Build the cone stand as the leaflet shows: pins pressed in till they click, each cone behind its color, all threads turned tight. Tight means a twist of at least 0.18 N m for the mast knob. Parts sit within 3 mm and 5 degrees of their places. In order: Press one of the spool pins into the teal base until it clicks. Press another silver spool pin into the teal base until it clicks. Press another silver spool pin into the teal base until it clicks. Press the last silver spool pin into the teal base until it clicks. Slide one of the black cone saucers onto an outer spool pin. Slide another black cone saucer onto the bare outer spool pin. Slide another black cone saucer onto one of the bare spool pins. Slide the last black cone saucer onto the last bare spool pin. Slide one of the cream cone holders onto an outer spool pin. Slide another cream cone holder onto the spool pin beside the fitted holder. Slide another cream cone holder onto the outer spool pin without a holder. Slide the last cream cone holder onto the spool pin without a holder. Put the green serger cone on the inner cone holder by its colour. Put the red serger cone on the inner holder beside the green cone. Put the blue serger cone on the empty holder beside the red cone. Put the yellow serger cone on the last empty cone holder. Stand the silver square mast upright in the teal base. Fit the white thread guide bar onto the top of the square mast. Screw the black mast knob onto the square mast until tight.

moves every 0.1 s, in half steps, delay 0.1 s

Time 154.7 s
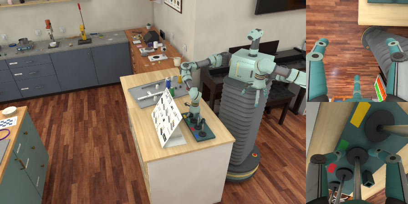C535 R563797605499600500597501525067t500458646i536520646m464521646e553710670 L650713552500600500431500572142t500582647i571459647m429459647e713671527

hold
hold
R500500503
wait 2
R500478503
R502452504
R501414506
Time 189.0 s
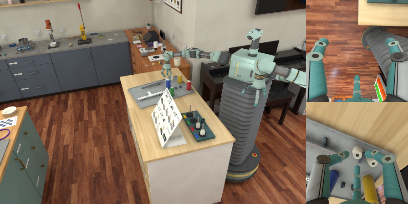C535 R522789790496600503597503525045t500470646i527515647m474515646e591719766 L650713552500600500431500572142t500582647i571459647m429459647e713672527

hold
R503514500498500499500
R503532503t500503500i496498500m503498500
R502544501498500499500t500504500m504498500
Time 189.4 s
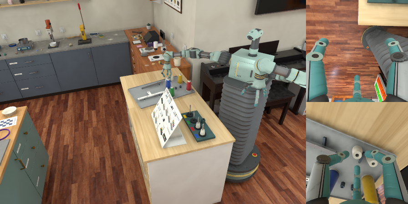C535 R523790790496600502597503525044t500470646i526515647m474515646e591719765 L650713552500600500431500572142t500582647i571459647m429459647e713672527

R502544501i496498500m504498500
R503530500t500504500i496497500m504498500
R503514500500500500500t500504500i496497500m504498500
Ri496497500m504497500
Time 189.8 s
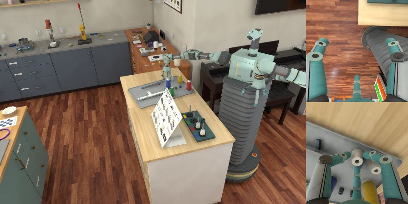C535 R522797790497600502597502525033t500475646i521512647m479513646e588721763 L649713552500600500431500572142t500582647i571459647m429459647e713672527

Rt500504500i495498500m504497500
Rt500504501i495498500m504497500
Ri499500500m499500500
R504494498t500501499i495498498m504498498
